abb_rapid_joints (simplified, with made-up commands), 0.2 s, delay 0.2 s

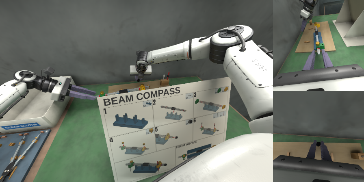R joints 107 35 -125 80 -105 52 76, 677 -293 54, 53 -16 -83, -35 -94 -4, 19. L joints 74 22 -67 49 -59 79 -79, 590 31 92, -11 -81 -57, -99 13 0, 29. Torso joints 392. Base. Head -25 42. Camera 147 -34 462, 68 -31 -67, -42 -91 0
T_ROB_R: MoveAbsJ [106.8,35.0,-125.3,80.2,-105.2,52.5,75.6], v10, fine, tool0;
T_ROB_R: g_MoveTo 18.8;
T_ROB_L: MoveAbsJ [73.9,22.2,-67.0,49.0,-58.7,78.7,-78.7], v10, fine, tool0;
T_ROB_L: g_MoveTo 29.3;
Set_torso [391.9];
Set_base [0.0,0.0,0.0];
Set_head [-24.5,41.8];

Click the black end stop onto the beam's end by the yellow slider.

T_ROB_R: MoveAbsJ [109.7,55.7,-113.0,86.0,-84.2,57.8,71.6], v500, fine, tool0;
T_ROB_R: g_MoveTo 0.4;
T_ROB_L: MoveAbsJ [72.3,21.1,-67.3,47.8,-59.1,77.4,-80.4], v40, fine, tool0;
Set_base [-0.1,0.0,0.0];
